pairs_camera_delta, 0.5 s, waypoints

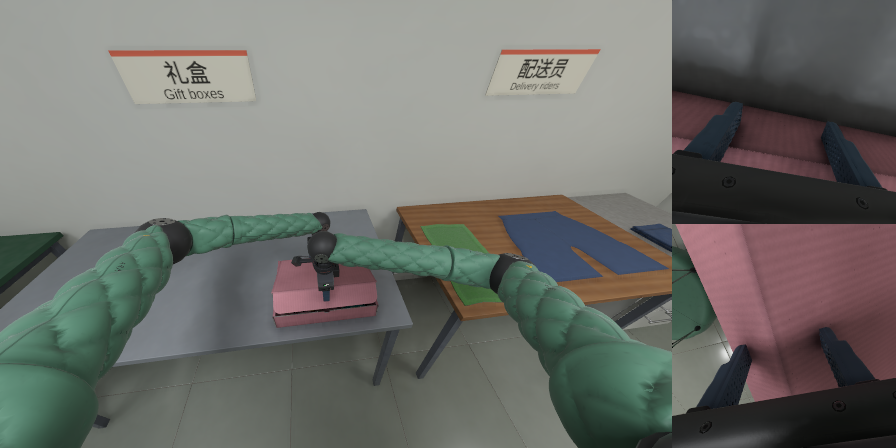R -36 215 760, -1 73 68, -12 -68 72, 69. L -66 158 1027, 0 78 62, 99 -8 10, 80. Base. Camera 818, 0 -78 -63

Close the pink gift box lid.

R: position x=+1 y=+6 z=+11 rotation rx=+5.3 ry=-0.9 rz=+0.4 grip=-1 | L: position x=+0 y=+0 z=+0 | base forward=+0 left=+0 turn_left=+0.0
